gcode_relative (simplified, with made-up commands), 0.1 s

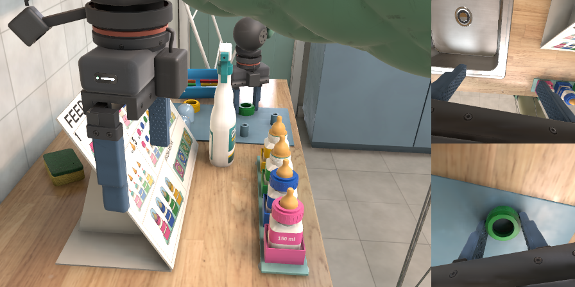R 628 -261 932, 0 0 -100, -84 -54 0, 49. L 633 526 1207, 0 0 -100, 0 -100 0, 110. Base. Camera 492 874 1430, 17 -86 -48, -98 -20 2

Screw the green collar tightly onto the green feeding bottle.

T1 G91 G1 X-0.2 Y-0.3 Z6.8 A0.0 B0.0 C0.0 S40.3
